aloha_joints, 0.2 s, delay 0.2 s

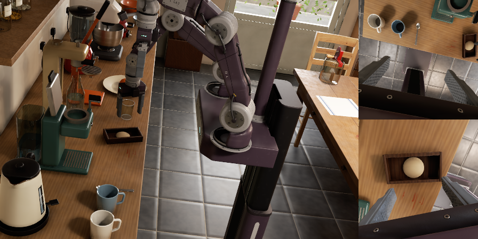R joints 14 51 103 0 27 45, 432 -280 149, -1 0 -100, -86 -51 1, 91. L joints -19 16 67 0 97 19, 402 72 535, 0 0 -100, 0 -100 0, 110. Torso joints 902. Camera 378 1470 1148, -9 -86 -49, -99 1 16
[-0.327, 0.285, 1.169, 0.000, 1.687, 0.327, 1.00, 0.244, 0.893, 1.793, 0.002, 0.466, 0.787, 0.83, 0.902]

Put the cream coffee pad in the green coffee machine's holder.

[-0.327, 0.283, 1.171, 0.000, 1.687, 0.327, 1.00, 0.261, 1.141, 1.623, 0.003, 0.374, 0.928, 0.83, 0.902]
